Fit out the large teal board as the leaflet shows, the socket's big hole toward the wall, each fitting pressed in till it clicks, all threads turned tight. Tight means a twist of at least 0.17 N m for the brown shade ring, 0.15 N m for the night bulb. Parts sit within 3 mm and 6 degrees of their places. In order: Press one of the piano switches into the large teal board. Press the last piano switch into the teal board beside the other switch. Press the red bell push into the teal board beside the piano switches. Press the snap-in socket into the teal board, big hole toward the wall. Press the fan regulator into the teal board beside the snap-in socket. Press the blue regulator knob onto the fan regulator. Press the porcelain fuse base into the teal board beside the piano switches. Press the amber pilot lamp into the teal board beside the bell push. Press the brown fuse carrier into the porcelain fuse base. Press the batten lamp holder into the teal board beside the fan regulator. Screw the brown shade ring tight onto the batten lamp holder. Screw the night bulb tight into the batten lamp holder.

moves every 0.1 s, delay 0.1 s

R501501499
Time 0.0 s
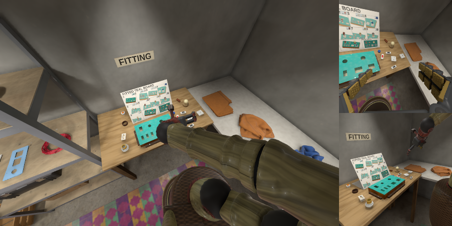C553 R511636345528568568591459503132e555533239

B503504500
B512513500
B523524500
B531533500
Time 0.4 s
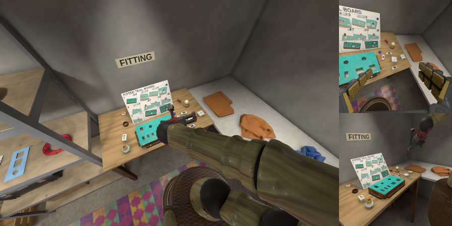C553 R511636346528567569591459503132e555533239

B536538500
B536538500
B532534500
B524526500
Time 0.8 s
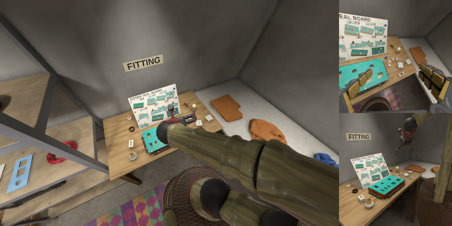C553 R512636345528568568591459503132e557533237

B513514500
hold
hold
R501500499
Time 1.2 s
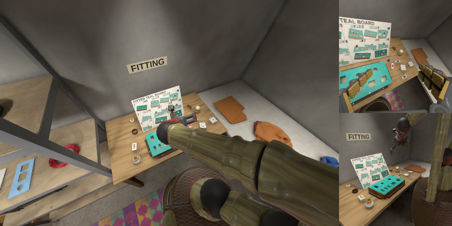C553 R512636345528568568591459503132e555533238

hold
hold
hold
R502502500500501501460
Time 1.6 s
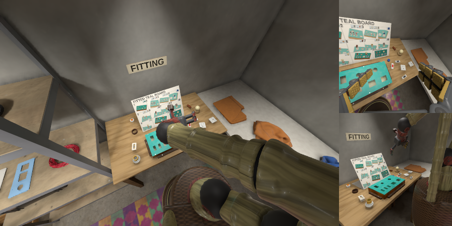C553 R511636345528568568591459503132e555533239

R506508504497505503460
R511515509494510506460
R514518512493513508500
R515519513493514509500
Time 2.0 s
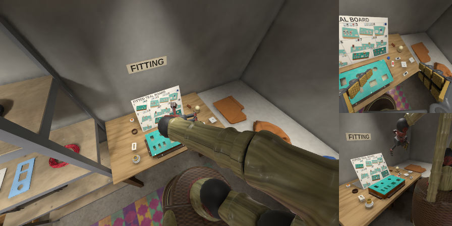C553 R514640348530573561594465496132e551532241

R515520512494514509500
R515520512494514509500
R515519512495514510500
R515519513495514510500
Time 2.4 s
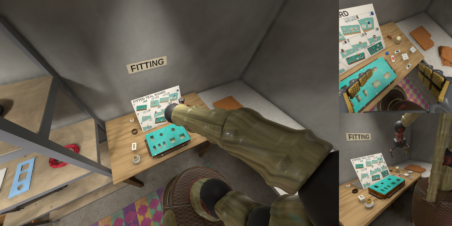C553 R520648354531583546595477479131e543531249

R516520513496514510460
R516521512496515510460
R515521512497515510460
R515521513498514510460
